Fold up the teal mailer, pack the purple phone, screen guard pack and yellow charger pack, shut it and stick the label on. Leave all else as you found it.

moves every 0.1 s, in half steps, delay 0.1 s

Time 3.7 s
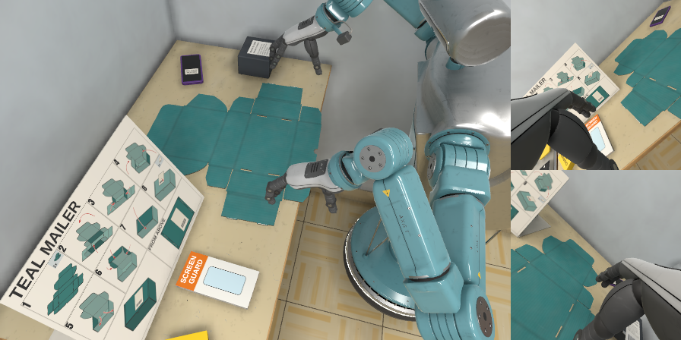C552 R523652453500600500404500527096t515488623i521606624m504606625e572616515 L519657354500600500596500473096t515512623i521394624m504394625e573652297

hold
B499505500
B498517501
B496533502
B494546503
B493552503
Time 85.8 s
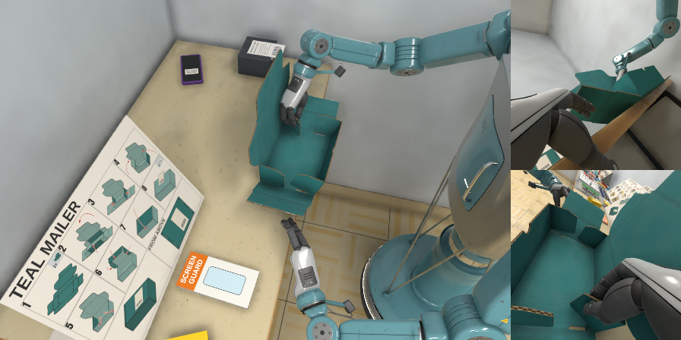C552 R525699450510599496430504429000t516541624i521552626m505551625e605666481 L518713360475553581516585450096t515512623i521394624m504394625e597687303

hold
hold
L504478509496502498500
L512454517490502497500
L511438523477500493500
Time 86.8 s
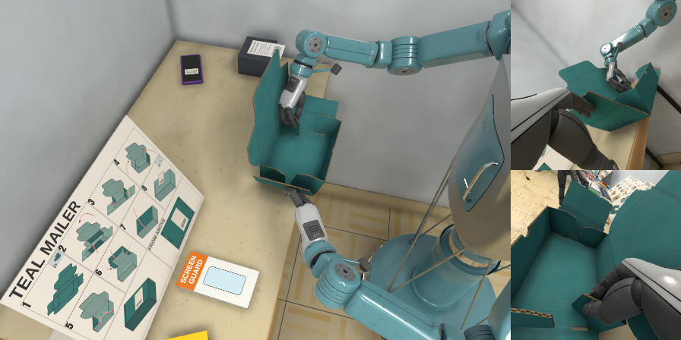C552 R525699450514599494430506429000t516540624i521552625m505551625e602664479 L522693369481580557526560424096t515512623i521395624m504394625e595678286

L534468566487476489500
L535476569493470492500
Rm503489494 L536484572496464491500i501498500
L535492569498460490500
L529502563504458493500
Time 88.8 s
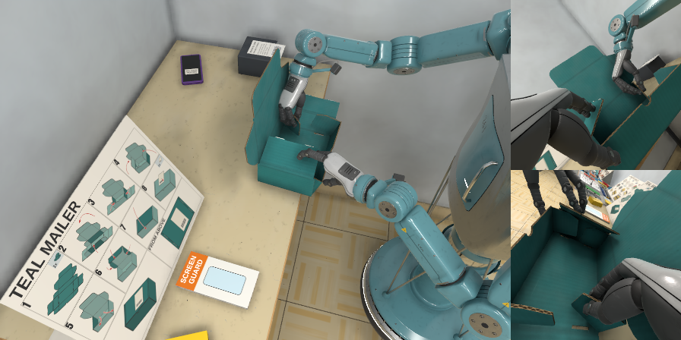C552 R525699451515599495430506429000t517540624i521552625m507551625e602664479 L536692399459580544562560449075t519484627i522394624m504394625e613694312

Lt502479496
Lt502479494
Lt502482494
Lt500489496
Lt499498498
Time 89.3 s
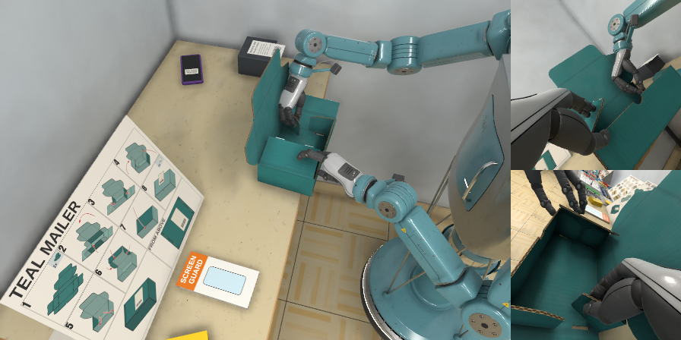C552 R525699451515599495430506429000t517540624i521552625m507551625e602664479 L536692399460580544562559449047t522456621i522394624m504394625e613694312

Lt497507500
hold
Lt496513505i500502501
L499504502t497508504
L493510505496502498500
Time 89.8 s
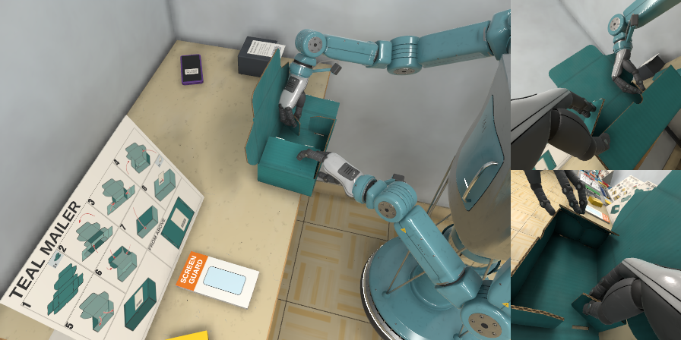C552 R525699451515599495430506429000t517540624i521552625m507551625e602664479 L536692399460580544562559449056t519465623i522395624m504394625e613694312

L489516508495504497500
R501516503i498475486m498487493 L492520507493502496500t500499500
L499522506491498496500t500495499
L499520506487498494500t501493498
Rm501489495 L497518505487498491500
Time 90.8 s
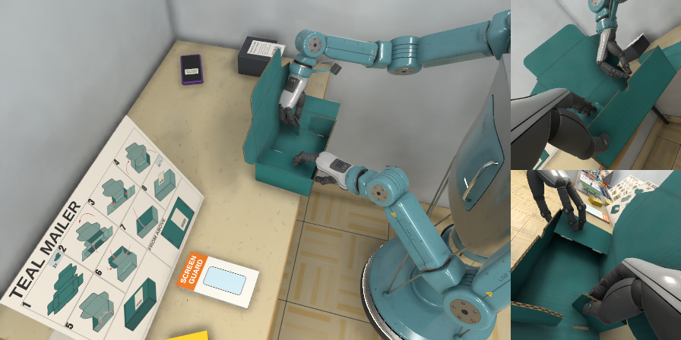C552 R525699451515599494430506429000t516540624i521552625m505551625e602664479 L535699400469591527569542440053t518462622i522396625m504392625e606694318

Lt500497499
Lt499507500m500501500
Rm502490495 Lt497524502m500501500
Lt495530504m500501500
Lt496525504m500501500
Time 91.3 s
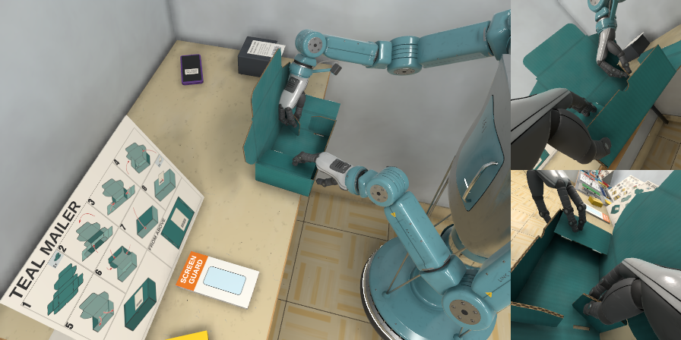C552 R525699450515599494430506429000t516540624i521552625m503550625e602664479 L535699400469591527569542440065t517474623i522396625m504392625e605694318

Lt497516502
Lt498513500
Lt498512499m500500501
hold
hold
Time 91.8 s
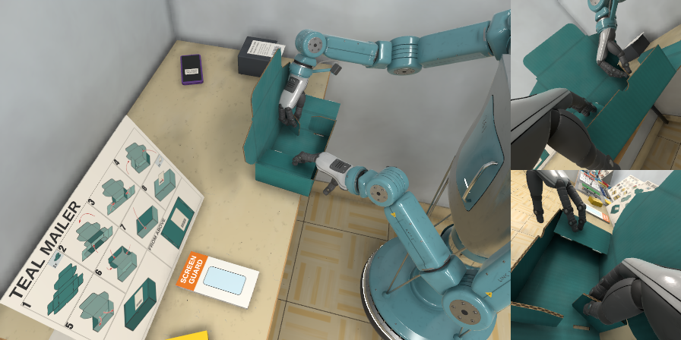C552 R525699451515599494430506429000t516540624i521552625m503551625e602664479 L535699400469591527569542440094t512502625i522396625m505391625e605694318

hold
L491504496498516499500t503501499i499502500m499506500
L485504490498532499500t504496499i499508500m499511500
L480504486499538497500t503492499i499512500m500514500
L482504487499538497500t501490500i500512500m500501501
L480504490497540496500t500498501i500501501m500502501
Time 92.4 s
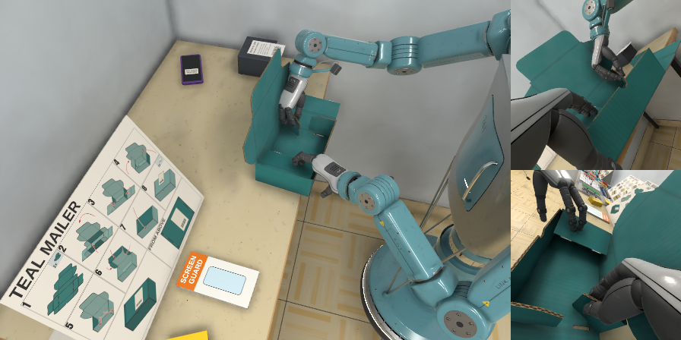C552 R525699451515599494430506429000t516540624i521552625m503551625e602664479 L533699399474591532557541429085t515501624i521404625m504396624e597689309

Rt502537479m502489494 L479504492496540496500t500498501i500500501m500502501
L477502493495540497500t500494500i499505500m500508500
L477500493495540497500
Rm497487493 L476500495495542497500
L474502498495544497500t500497500i500505500m500505500
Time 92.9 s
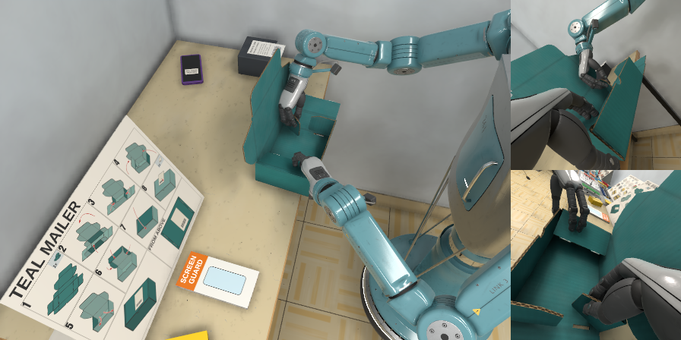C552 R525699451515599494430506429000t516540624i521552625m509551625e602664479 L529699397488593536528538412072t515492625i521409625m504401625e579677300

L473502500495544497500t500497500i500506500m500505500
L474502503495542497500t500497500m500505500
L472502506496542500500t500497499i499506500
L471502508496544500500
L472502511495544502500t500506500i499502500m499507500
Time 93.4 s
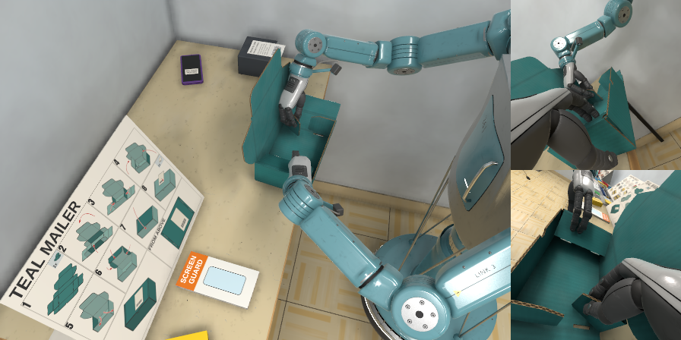C552 R525699451515599494430507429000t516540624i521552625m507551625e602664479 L523699397503594534493534406063t515487625i522412625m505407625e567669309

L474502512492540503500
L480506513482528504500m500504500
L487510512473516509500m500503500
L492514507472506511500
Rt502537479m498486492 L496516503476500513500i500502501
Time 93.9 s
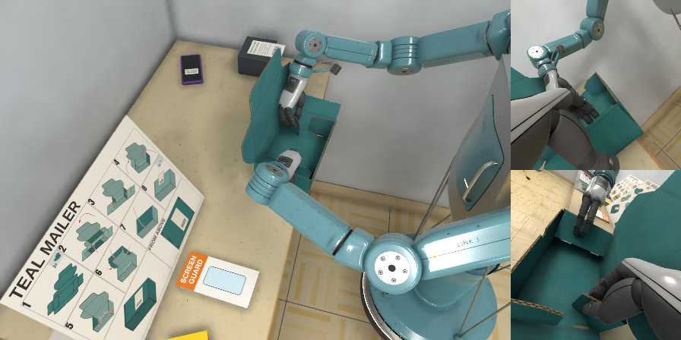C552 R525699451515599494430506429000t516540624i521552625m507551625e602664479 L519699399508597521463523410065t515493625i521413625m504412625e557660324

L501520498487496530500m500502501
L506526496500496549500
Rt503537479m501489495 L511528496509496558500
L511524496510498556500
L507514499506498537500
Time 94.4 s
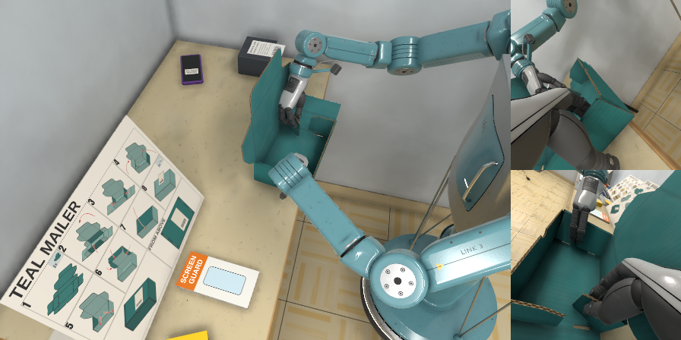C552 R525699450515599494430506429000t516540624i521552625m503551625e602664479 L518704399476596513462504408065t515493625i521413626m504414626e561664316

Li500502500m500499500
L499504502
hold
Lt501494500i500499500m500507500
Lt503478500m500515500
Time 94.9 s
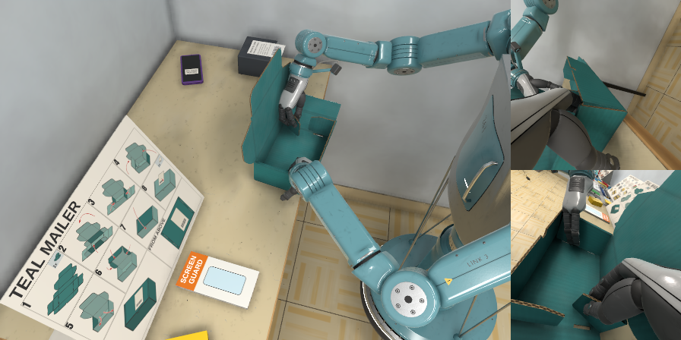C552 R525699451515599494430506429000t516540624i521552625m504551626e602664479 L519705399461591516463500407065t515493625i521413626m504414626e564667311

Lt503474500i500508500
Li500516500m500516498
Lm500517496
Lm500518494
Li501508499m501518493
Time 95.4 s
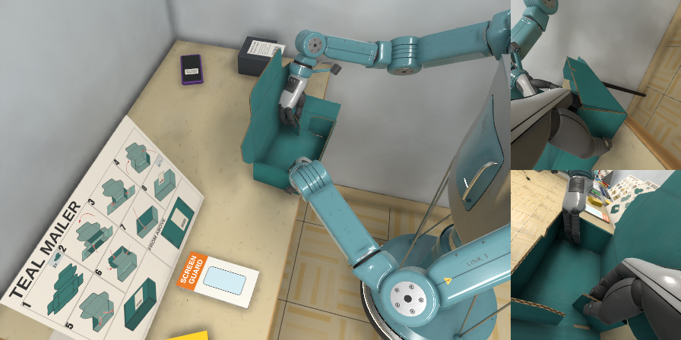C552 R525699450515599494430506429000t516540624i521552625m504551626e602664479 L519706399461591516462500407025t518468625i521426626m504429626e564667311

Lt500497499i501509498m501515493
Lt500494498i501509497m501512494
Lt500490496i500508497m501508495
Lt499487496i500506498m501504497
Lt499484495i499504499m501500499
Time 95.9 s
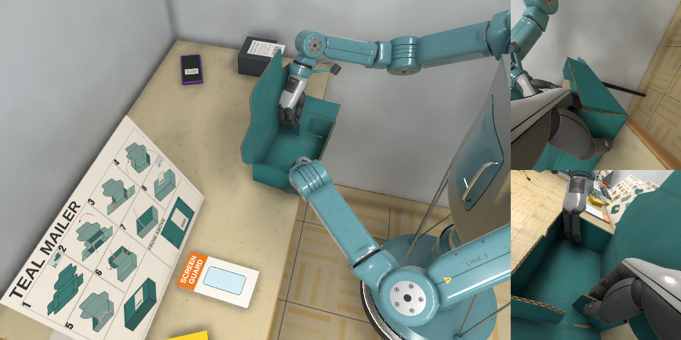C552 R525699450515599494430506429000t516540624i521552625m504551626e602664479 L519706399461591516462500407022t518469624i522430624m504433623e564667311

Rt502537479m501488493 Lt499482494i498504500m501498501
Lt498496499i499502500m499499501
Lt500484494i499514497m499506499
Rm503490495 Lt502472487i500524493m500513497
Lt503466483i500527492m500514496
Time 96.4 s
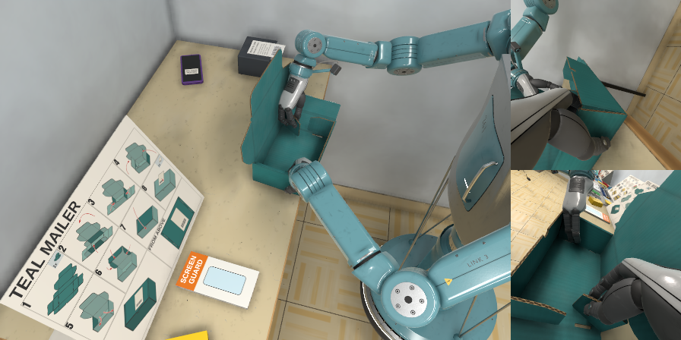C552 R525699450515599494430506429000t515540624i521552625m502551625e602664479 L519706399461591516463500407022t517466624i521428625m504429624e564667311

hold
Rm501488493 Lt503466483i499522492m500511496
Li498516494
Lt502472485m501506498
Rm503490495 Li499517493m501507498
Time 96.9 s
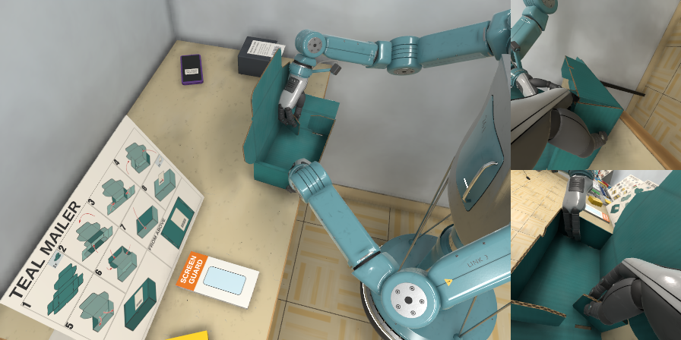C552 R525699451515599494430507429000t515540624i521552625m501551625e602664479 L519706398461591515463500407004t517457621i521439623m504438622e564667310

Rt502529486i498481491m503492496 Lt502475487i500515494m500506498
Rt500510497i500493498m501497499 Lt501481491i500511496m500504499
Rt500499500i500501500m499500500 Lt500487495i499507498m500502500
Ri499501500m499501500 Lt500491497i499504499m500501500
Rt500499500i499502500m499502500 Lt500493498i500503499m500500499
Rt500499499i499503499m500503499 Lt500495498i500503499m500500499
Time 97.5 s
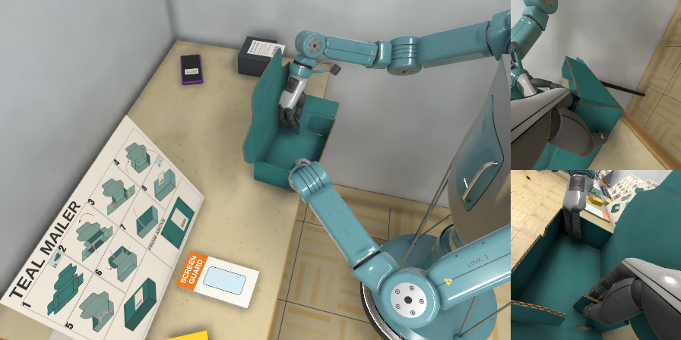C552 R525700451515599494430507429000t514537625i521553626m501552626e602664479 L519706399461591516463500407005t517458622i521438624m504437624e564667311

Rt500496499i500506499m499508499 Li500504499m500502500
Rt501489500i500511500m500513500 L500500500t500496499
Rt501484500i500515500m500516500 Li500504499
Rt500482500i500517500m502516500 Lt500497499i500503499
Rt500485500i500516500m502515500
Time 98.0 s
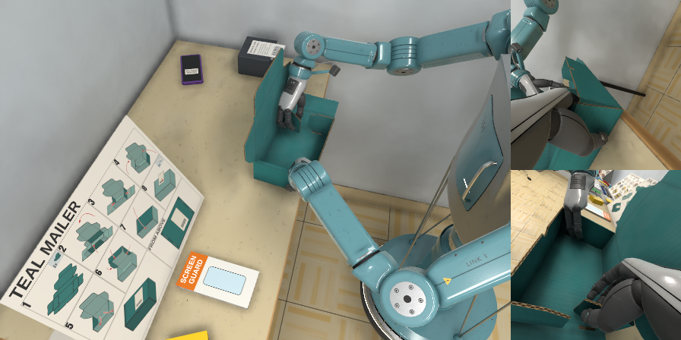C552 R526701451516598494430507429021t515528624i521564625m501564625e602664479 L519706399461591516463500407006t517459623i521438624m504437624e564667311

Rt500492500m503510500
Lt500497499
Rm501502500
Li500502500
hold
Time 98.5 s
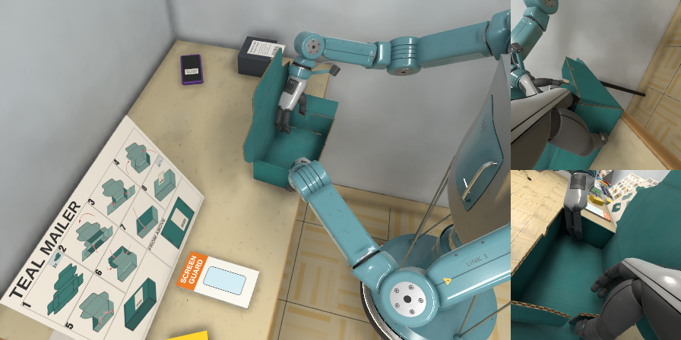C552 R526701451516598494430507429050t515514624i521579625m504579625e602664479 L519706399461591516463500407006t517459623i521438624m504437624e564667311

hold
hold
R502498501 Lm500502499
R504484500
R508468497
R509458496
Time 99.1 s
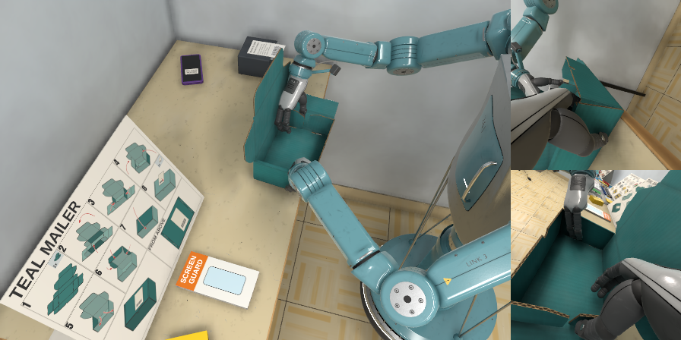C552 R526700451516598494430507429050t515514624i521579625m504579625e602664479 L519706399461591516463500407006t517459623i521438625m504437624e564667311

R509450496
R517424493501494503500
R529394487503486508500
R531378482504484509500
R524376474503484508500
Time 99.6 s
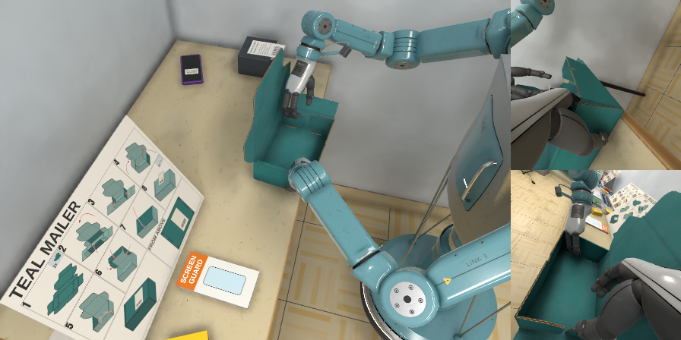C552 R530682449513599496433506426050t515514624i521580625m504579625e602660483 L519706399461591516463500407006t517459623i521438625m504438624e564667311

R515378465502482510500
R506380456503480513500e460434496
R495386444503482513500e456422489
R484396434504482513500
R467420419505480516500
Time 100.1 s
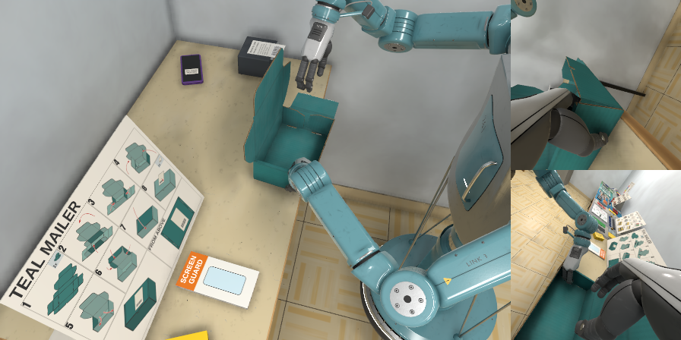C552 R533650439503600501445502416050t515514624i521580625m504579625e593645483 L519706399461591516463500407006t517459623i521438625m504438624e564667311

R453448407504480518500e458436450
R444498407505484521500e473452464
R443546418505488521500e484490465
R450590439504490518500e494534468
R461614458505494516500e504558478
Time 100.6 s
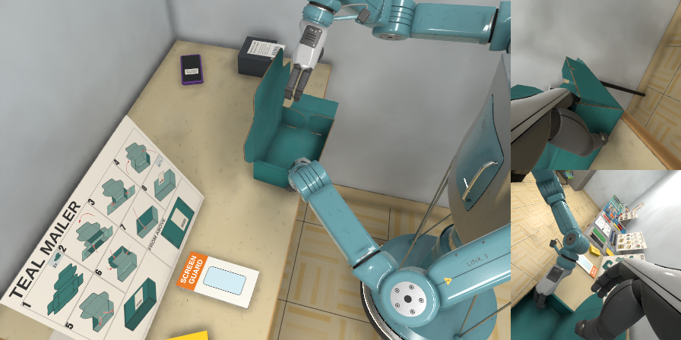C552 R520642417487599506459500409050t515514624i521580625m504579625e583632471 L519706399461591516463500407006t517459623i521438625m504438624e564666311

R474626476504496513500e513570491
R486630488504498511500e521572499
R493634501503500508500
R497622505503500508500
R500578504
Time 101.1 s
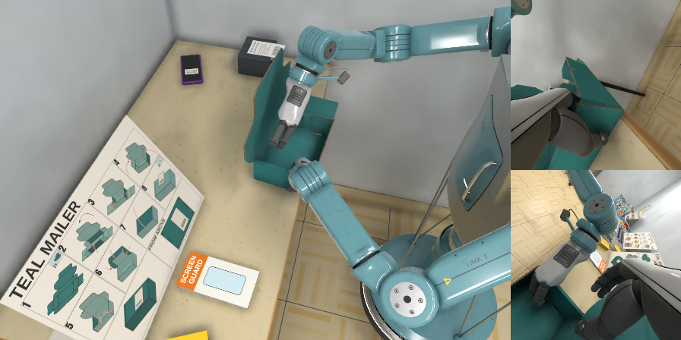C552 R513674411477597509462500407050t515514624i521580625m504579625e587648468 L519706399461591516463500407006t517459623i521438625m504438624e564667311

hold
hold
R502500501
hold
R500502500
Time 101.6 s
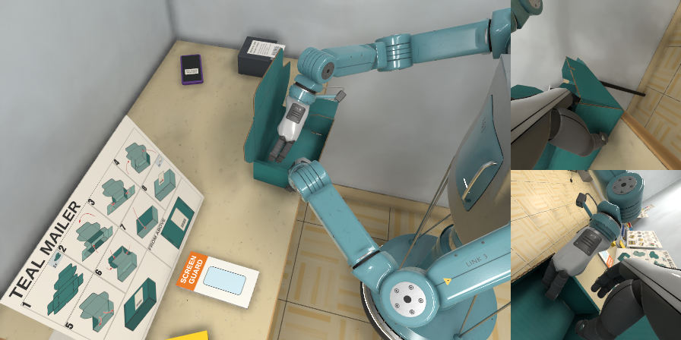C552 R513684411475596510462500407050t515514624i521580625m504579625e589654468 L519706399461591516463500407006t517459623i521438625m504438624e564667311

R493508501
R487516504502498501500
R489522504
R496522500500500500500
R500520500
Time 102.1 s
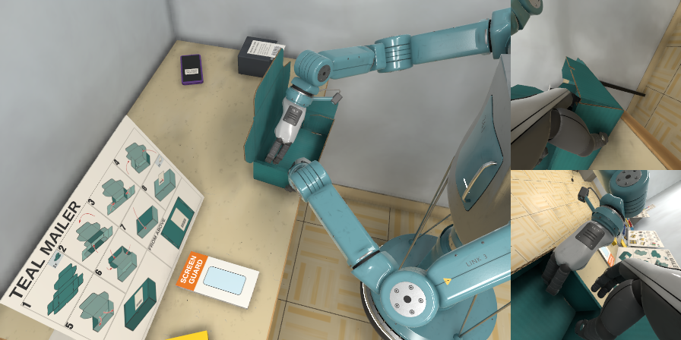C552 R511687412474596510463500407050t515514624i521580625m504579625e589654467 L519706399461591516463500407006t517459623i521438625m504438624e564667311

R501516503
R502518505 L500502500
R503522508 L500504500
R503528508i501500501 L500504500
R502532510 L500506500
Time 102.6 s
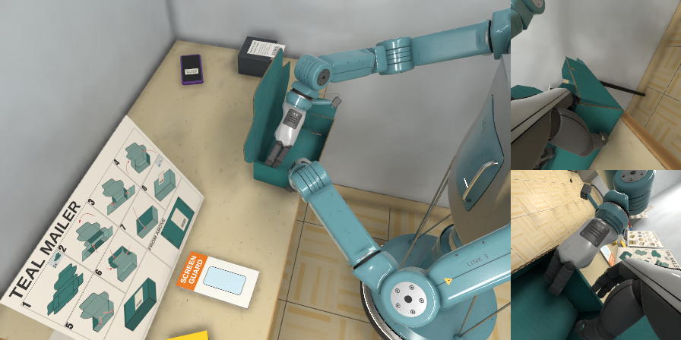C552 R511689412473596509463498407051t515514624i520580625m504579625e590656468 L519706399461591516463500407006t517459623i521438625m504438624e564667311

R502534510i502499501 L499508502
L497508501
Li500502499
R501532507i503498501
hold
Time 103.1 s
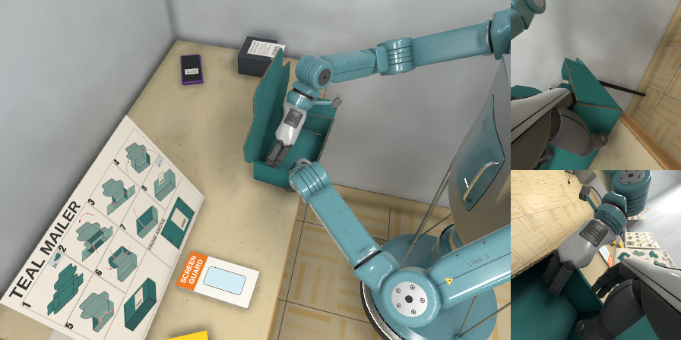C552 R512689412472596507463496407051t515514624i520580625m504579625e591657468 L519707399461591516463500407006t516459623i521438625m504438624e564667311

hold
hold
Ri503498501
hold
hold
R503536508
R503538508i503499501 L498506499
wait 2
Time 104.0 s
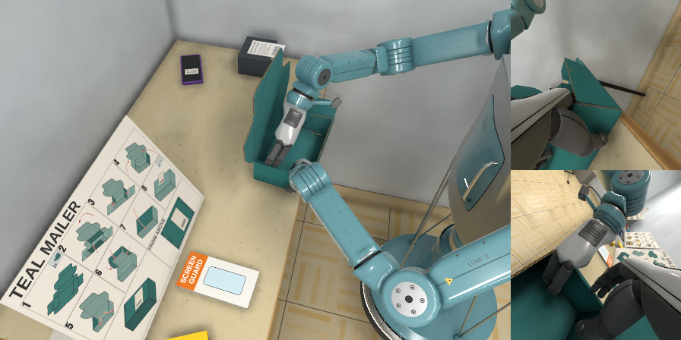C552 R511689412472596506463495407050t515514624i521579625m504579625e591657468 L519707399461591516463500407006t516459623i521438624m504438624e564667311

L497508501
Lt502496500
Lt502496499
hold
Ri503500501
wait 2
R504540509
R504542511
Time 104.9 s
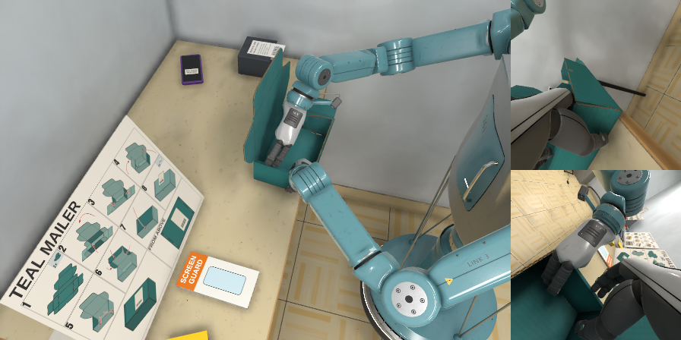C552 R511689412472596506463495407050t515514624i521579625m504579625e591657468 L519707399461590516463500407006t516460623i521439624m504438623e564667311

L498508499
hold
R503542508 L498510499
hold
Ri504499501
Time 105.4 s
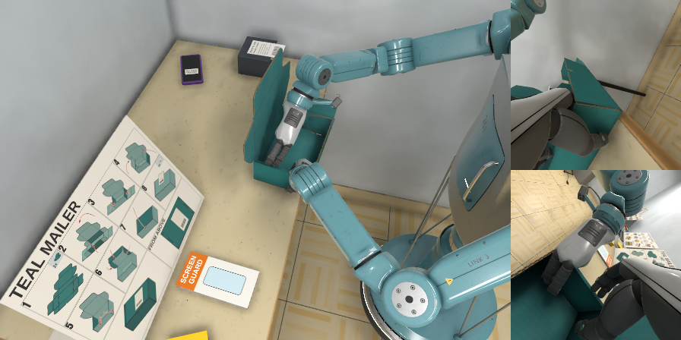C552 R511689412471596506463494407051t515514624i521580625m504579625e591657469 L519707399461590516463500407006t516460623i521439624m504438623e564667311

hold
hold
hold
hold
R503524508 L496502498
R503504508 L496496498
